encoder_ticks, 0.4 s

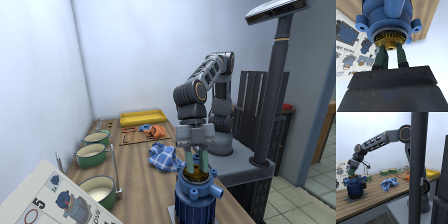R joints -45 10 100 23 49 132, 371 384 200, 7 48 -88, -99 16 1, 23. Torso joints 377. Base. Camera 510 679 445, -21 -93 -30, -97 23 -2
1540,2161,3181,2305,2605,3552,23,377,0,0,2048

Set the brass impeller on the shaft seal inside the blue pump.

1539,2168,3200,2313,2581,3539,18,377,0,0,2048
